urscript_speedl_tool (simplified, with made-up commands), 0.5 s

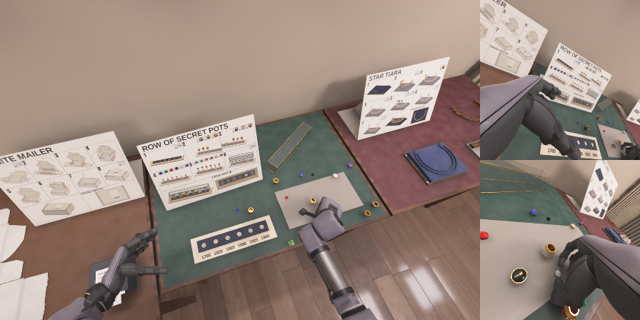R 318 872 254, 0 100 0, 57 0 82, 11, tips 15 28 109, 22 65 110, 5 43 74, -11 40 66, -27 38 59. L -224 641 82, 83 43 35, 47 -22 -85, 96, tips 15 12 123, 26 -105 124, 5 -106 125, -16 -106 122, -40 -102 103. Base. Head -17 60. Camera 877, 0 87 50, 100 0 0

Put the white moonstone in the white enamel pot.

right: speedl(in_tool([0.002, 0.000, -0.008, 0.00, 0.00, 0.00]), a=5)
right: rq_move(243)
right: set_thumb([0.000, 0.009, -0.001])
right: set_index([-0.002, -0.011, -0.001])
right: set_middle([0.000, 0.000, 0.000])
right: set_ring([0.000, 0.000, 0.000])
right: set_little([0.000, 0.000, 0.000])
left: speedl(in_tool([0.000, 0.000, 0.000, 0.00, 0.00, 0.00]), a=5)
left: rq_move(0)
left: set_thumb([0.000, 0.000, 0.000])
left: set_index([0.000, 0.000, 0.000])
left: set_middle([0.000, 0.000, 0.000])
left: set_ring([0.000, 0.000, 0.000])
left: set_little([0.000, 0.000, 0.000])
set_base([0.000, 0.000, 0.000])
set_head([0.00, 0.00])
